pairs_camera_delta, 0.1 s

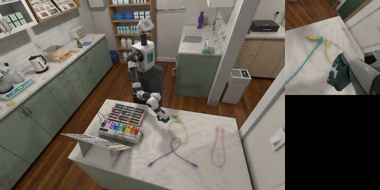R 172 227 1152, -3 84 54, 98 12 -13, 6, tips 18 32 106, 18 62 108, 6 44 74, -10 40 66, -22 39 60. Base. Camera 1898, -9 -73 -68

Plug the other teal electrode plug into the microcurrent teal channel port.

position x=+12 y=-2 z=+3 rotation rx=+1.1 ry=+4.9 rz=+4.2 thumb thumb_x=+0 thumb_y=-1 thumb_z=+0 index index_x=+0 index_y=+0 index_z=+0 middle middle_x=+0 middle_y=+0 middle_z=-1 little little_x=+1 little_y=+0 little_z=+0 | base forward=+0 left=+0 turn_left=+0.0
